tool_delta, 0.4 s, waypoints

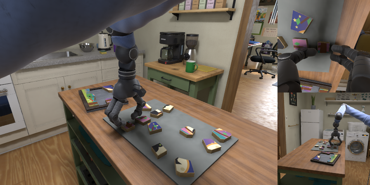R -43 359 560, -2 100 -1, -74 -2 -67, 40, tips 0 -32 159, 15 31 160, -15 30 160. Base. Camera 403, 0 39 92, 100 0 0

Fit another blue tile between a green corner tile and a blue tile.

R501499520500500500499t500500500i500500500m500500500 B500500500
